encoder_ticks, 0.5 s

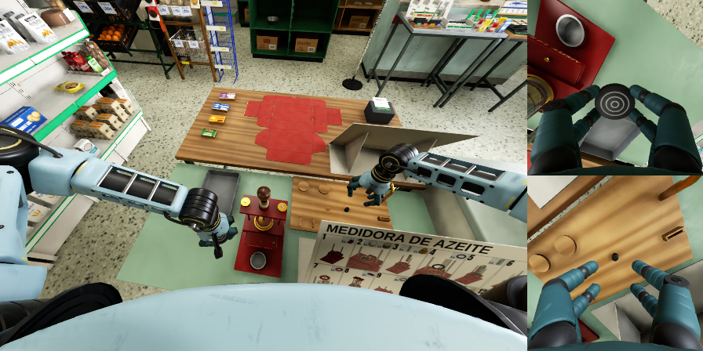R joints 70 74 -98 102 -102 65 -18, 415 -373 136, 0 0 -100, -65 -76 0, 44, tips 18 -30 131, 19 30 131, -19 30 131, -19 -30 131. L joints 92 42 -128 135 -117 64 -151, 277 135 153, 0 1 -100, -34 94 0, 37, tips 19 26 130, 19 -27 131, -19 -27 131, -19 27 131. Torso joints 802. Base. Camera 123 -2 729, 55 -1 -84, -2 -100 0
2848,2887,931,3212,886,2787,1843,44,18,-30,131,19,30,131,-19,30,131,-19,-30,131,3096,2522,589,3580,719,2775,329,37,19,26,130,19,-27,131,-19,-27,131,-19,27,131,802,0,0,2048

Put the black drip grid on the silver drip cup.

2848,2888,931,3212,886,2787,1843,44,18,-30,131,19,30,132,-19,30,131,-19,-30,131,2933,2219,579,3474,602,2793,332,23,19,18,129,19,-13,127,-19,-13,127,-19,13,127,802,0,0,2048
